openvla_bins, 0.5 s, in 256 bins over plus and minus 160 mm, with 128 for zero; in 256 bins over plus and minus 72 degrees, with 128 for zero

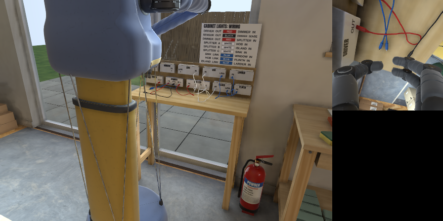R -147 -277 1827, -12 92 37, -11 36 -93, 20, tips 0 -22 159, 15 20 160, -15 21 160. Camera 1377, 1 -93 -37

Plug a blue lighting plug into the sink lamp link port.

149 159 140 139 124 125 34 128 128 128 128 128 128 128 128 128
